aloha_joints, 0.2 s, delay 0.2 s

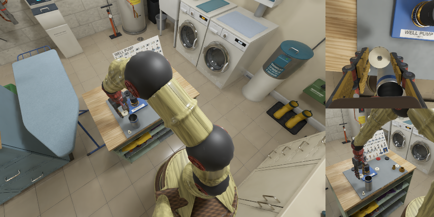R joints -37 21 30 88 0 40 5, 504 359 944, 1 1 -100, 52 -85 0, 43. Torso joints 258. Camera 42 184 1732, 49 -10 -87, -19 -98 0
[-0.646, 0.369, 0.518, 1.532, 0.004, 0.704, 0.092, 0.32, 0.258]

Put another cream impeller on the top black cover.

[-0.531, 0.412, 0.429, 1.414, 0.000, 0.878, 0.305, 0.26, 0.258]
